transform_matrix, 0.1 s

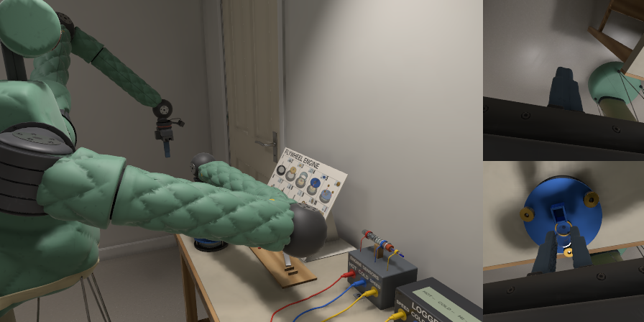R 522 174 76, 0 0 -100, -4 -100 0, 20. L 511 694 212, 1 0 -100, 0 -100 0, 0. Base. Camera 178 -965 615, 37 89 -26, 92 -40 -5
right matrix: 0.999 -0.044 0.002 0.522 -0.044 -0.999 0.004 0.174 0.002 -0.004 -1.000 0.076; gripper: 0.020
left matrix: 1.000 0.000 0.005 0.511 0.000 -1.000 -0.003 0.694 0.005 0.003 -1.000 0.212; gripper: 0.000
base: 0.000 0.000 0.000

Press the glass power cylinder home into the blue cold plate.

right matrix: 0.999 -0.044 0.000 0.521 -0.044 -0.999 0.004 0.174 0.000 -0.004 -1.000 0.068; gripper: 0.000
left matrix: 1.000 0.000 0.006 0.512 0.000 -1.000 -0.003 0.694 0.006 0.003 -1.000 0.212
